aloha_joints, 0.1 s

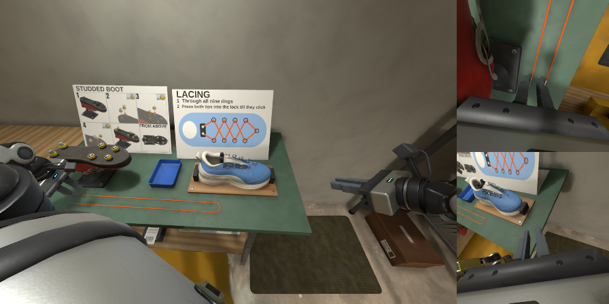R joints 90 58 -109 113 92 -25 -11, 465 -111 174, 35 66 -67, 87 -49 -3, 13. L joints 75 118 -118 85 106 -43 -107, 111 662 44, 11 5 -99, -91 -41 -12, 16. Torso joints 455. Base. Head 28 45. Camera 111 38 531, 63 34 -70, 48 -88 0
[1.302, 2.053, -2.055, 1.480, 1.855, -0.758, -1.872, 0.15, 1.569, 1.010, -1.901, 1.973, 1.609, -0.436, -0.183, 0.12, 0.455, 0.000, 0.000, 0.000, 0.497, 0.780]

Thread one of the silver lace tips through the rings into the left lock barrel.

[1.324, 2.006, -2.131, 1.443, 1.877, -0.702, -1.834, 0.13, 1.569, 1.012, -1.901, 1.974, 1.609, -0.436, -0.184, 0.12, 0.455, 0.000, 0.000, 0.000, 0.497, 0.780]
